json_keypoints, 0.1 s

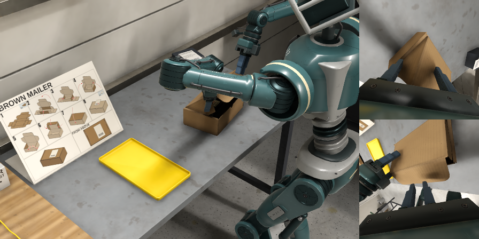R 372 -57 219, -2 48 -88, 4 -88 -48, 19. L 428 85 134, 30 -23 -93, 66 -65 38, 80. Base. Camera -483 1277 1120, 54 -61 -59, -76 -65 -1
{"right": {"points": [373.6, -114.1, 324.1, 370.9, -39.6, 228.0, 372.3, -74.2, 209.2]}, "left": {"points": [391.4, 112.3, 245.3, 460.6, 52.0, 153.1, 394.8, 117.8, 115.4]}, "base": [0.0, 0.0, 0.000]}

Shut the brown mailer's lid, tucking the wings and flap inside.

{"right": {"points": [361.8, -90.6, 303.3, 353.7, -22.0, 204.6, 356.0, -39.2, 194.5]}, "left": {"points": [391.8, 112.4, 244.2, 460.4, 53.0, 151.1, 394.6, 118.7, 114.4]}, "base": [0.0, 0.1, 0.000]}
